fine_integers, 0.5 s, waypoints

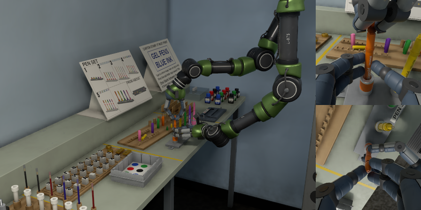R 514 174 992, 0 0 -100, -85 -52 0, 0, tips 0 -10 145, 12 10 147, -12 5 145. L 508 168 925, 99 0 -17, 0 -100 0, 6, tips 0 12 146, 12 -12 146, -12 -12 146. Base. Camera -114 1621 1545, 42 -85 -30, -90 -44 0
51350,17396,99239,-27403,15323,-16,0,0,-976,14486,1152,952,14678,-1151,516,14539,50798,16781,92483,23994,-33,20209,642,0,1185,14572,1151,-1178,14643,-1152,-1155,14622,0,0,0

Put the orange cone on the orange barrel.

51912,17409,99317,-19569,24610,77,0,0,-703,14363,1152,492,14500,-1151,576,14520,50802,16787,92478,23995,-41,20216,0,0,804,14455,1151,-815,14497,-1152,-832,14496,-2,-4,-1
